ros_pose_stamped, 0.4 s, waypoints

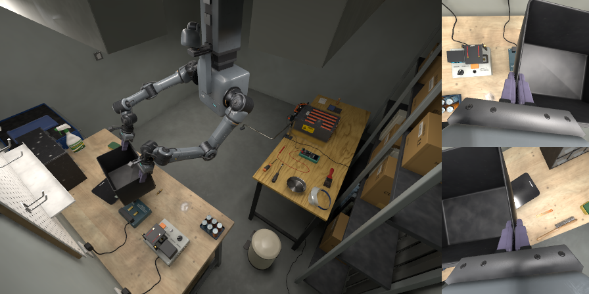R 648 -148 444, 45 1 -90, 3 -100 0, 8. L 651 148 445, 45 1 -89, 3 -100 0, 8. Base. Camera 701 918 1380, -43 -55 -72, -80 60 1
right_pose: {position: {x: 0.6476, y: -0.1481, z: 0.4442}, orientation: {x: -0.973, y: -0.014, z: -0.229, w: 0.001}}
right_gripper: {position: 0.0083}
left_pose: {position: {x: 0.6506, y: 0.1484, z: 0.4448}, orientation: {x: -0.973, y: -0.015, z: -0.230, w: 0.004}}
left_gripper: {position: 0.0083}
base: {forward: 0.0000, left: 0.0000, turn_left: 0.000}

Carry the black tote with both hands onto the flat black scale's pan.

right_pose: {position: {x: 0.6502, y: -0.1485, z: 0.4464}, orientation: {x: -0.972, y: 0.001, z: -0.233, w: -0.002}}
right_gripper: {position: 0.0000}
left_pose: {position: {x: 0.6496, y: 0.1473, z: 0.4459}, orientation: {x: -0.972, y: 0.000, z: -0.233, w: 0.001}}
left_gripper: {position: 0.0000}
base: {forward: 0.0806, left: -0.0295, turn_left: -0.116}
